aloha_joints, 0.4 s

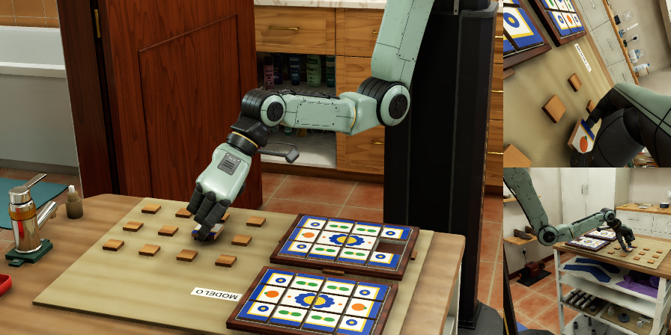R joints 30 13 94 3 -63 -42, 616 -309 33, 4 -43 -90, 100 6 2, 28, tips 20 22 148, 20 87 150, 8 52 86, -13 48 77. Torso joints 651. Camera 1950 375 790, -84 -37 -39, -38 92 -5
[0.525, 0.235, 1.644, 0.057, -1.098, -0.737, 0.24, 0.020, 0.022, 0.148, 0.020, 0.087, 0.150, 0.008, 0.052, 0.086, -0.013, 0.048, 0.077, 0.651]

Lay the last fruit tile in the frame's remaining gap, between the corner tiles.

[0.521, 0.233, 1.735, 0.095, -1.189, -0.784, 0.11, 0.020, 0.033, 0.147, 0.021, 0.077, 0.149, 0.008, 0.052, 0.080, -0.013, 0.049, 0.072, 0.651]
